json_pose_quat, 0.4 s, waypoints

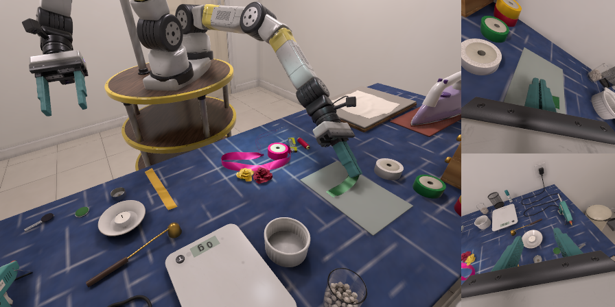R 57 -617 258, 48 -68 -56, -82 -57 0, 65. L 739 -474 38, 45 -73 -51, -66 -66 36, 2. Camera 582 -1030 469, -25 78 -57, 96 25 -7
{"right": {"position": [0.057, -0.617, 0.258], "rotation": [0.219, 0.782, -0.407, 0.418], "gripper": 0.065}, "left": {"position": [0.739, -0.474, 0.038], "rotation": [0.325, 0.833, -0.251, 0.371], "gripper": 0.002}}

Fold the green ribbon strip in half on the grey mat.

{"left": {"position": [0.740, -0.474, 0.036], "rotation": [0.320, 0.832, -0.254, 0.376], "gripper": 0.026}}
